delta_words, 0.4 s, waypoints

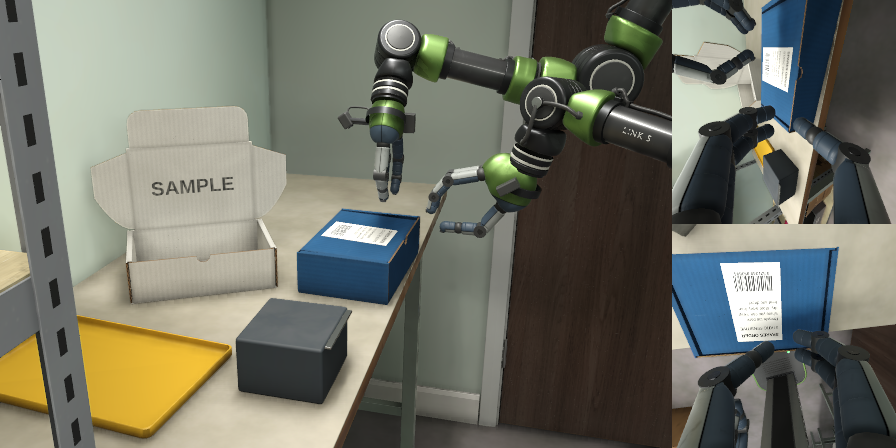R 85 336 1128, 1 100 6, 27 -6 96, 21, tips 0 -19 146, 12 18 146, -12 19 147. L 165 344 1013, -80 54 27, 51 84 -17, 20, tips 0 19 145, 12 -18 146, -12 -18 146. Base. Camera 1279, 0 33 94, 100 0 0

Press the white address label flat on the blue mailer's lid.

R right 14 up 40 away 56 tipaway 0 close 1t500500500i500500500m500500500 L left 1 away 1t500500500i500500500m500500500 B500500500
